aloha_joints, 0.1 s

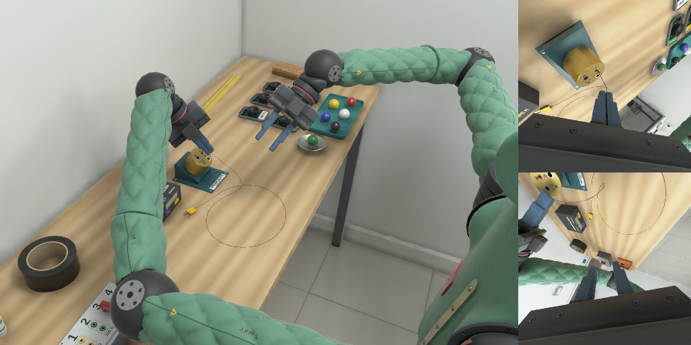R joints 91 80 -78 133 -71 49 124, 597 -248 204, 34 70 -63, -85 -7 -53, 30. L joints 79 1 -66 70 103 -97 -151, 769 -276 110, -42 -35 -83, -54 -64 55, 0. Torso joints 490. Camera 254 610 834, 30 -73 -62, -91 -41 4
[1.377, 0.015, -1.150, 1.223, 1.796, -1.699, -2.631, 0.00, 1.593, 1.389, -1.353, 2.328, -1.235, 0.862, 2.170, 0.27, 0.490]

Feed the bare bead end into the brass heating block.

[1.377, 0.015, -1.150, 1.223, 1.796, -1.700, -2.631, 0.03, 1.593, 1.389, -1.353, 2.328, -1.235, 0.862, 2.170, 0.27, 0.490]
